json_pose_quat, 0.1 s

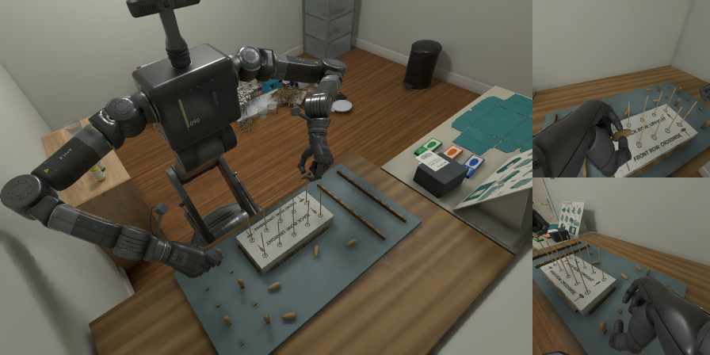R 428 -226 101, -19 54 -82, 94 34 0, 19, tips 16 23 106, 17 70 107, 6 44 74, -10 40 66, -21 39 59. L 431 128 167, -6 -58 -81, -100 10 0, 4, tips 18 -33 107, 19 -58 108, 6 -44 66, -10 -42 59, -22 -40 53. Base. Camera 929 -308 878, -59 35 -72, 60 80 -10
{"right": {"position": [0.428, -0.226, 0.101], "rotation": [0.244, -0.548, -0.781, -0.174], "gripper": 0.019, "thumb": [0.016, 0.023, 0.106], "index": [0.017, 0.070, 0.107], "middle": [0.006, 0.044, 0.074], "ring": [-0.010, 0.040, 0.066], "little": [-0.021, 0.039, 0.059]}, "left": {"position": [0.431, 0.128, 0.167], "rotation": [0.228, 0.639, -0.705, 0.207], "gripper": 0.004, "thumb": [0.018, -0.033, 0.107], "index": [0.019, -0.058, 0.108], "middle": [0.006, -0.044, 0.066], "ring": [-0.010, -0.042, 0.059], "little": [-0.022, -0.040, 0.053]}, "base": [0.000, 0.000, 0.000]}

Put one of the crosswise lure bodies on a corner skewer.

{"right": {"gripper": 0.020, "index": [0.016, 0.070, 0.107], "ring": [-0.010, 0.040, 0.065]}, "left": {"position": [0.433, 0.129, 0.164], "gripper": 0.000, "thumb": [0.018, -0.035, 0.106], "index": [0.019, -0.055, 0.106], "ring": [-0.010, -0.042, 0.058], "little": [-0.021, -0.040, 0.053]}}
